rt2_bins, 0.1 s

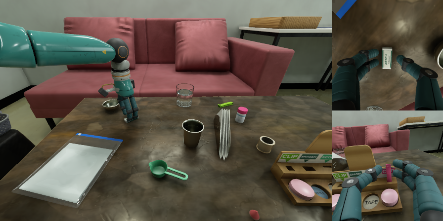R 451 -370 96, 99 16 -1, 16 -99 -3, 20, tips 0 -20 146, 12 18 147, -12 18 146. L 597 281 31, 0 0 -100, 61 80 0, 35, tips 0 27 146, 12 -26 147, -12 -26 147. Base. Head 14 32. Camera 172 21 340, 83 20 -52, 24 -97 0

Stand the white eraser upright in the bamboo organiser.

0 128 128 128 128 128 128 214 128 128 128 128 128 128 128 128 128 128 128 125 128 128 128 184 128 128 128 128 128 128 128 128 128 128 128 128 128 128
